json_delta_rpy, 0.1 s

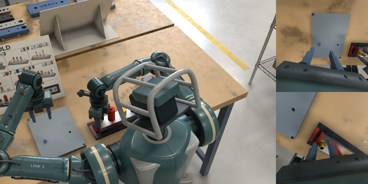R 323 91 53, 0 0 -100, 73 -69 0, 33. L 378 314 145, 1 0 -100, -19 -98 0, 50. Base. Camera -505 400 1138, 60 -36 -72, -48 -87 3

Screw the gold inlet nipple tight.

{"right": {"position": {"x": 0.4, "y": 0.1, "z": 0.0}, "rotation": {"roll": 0.2, "pitch": 0.0, "yaw": 0.3}}}
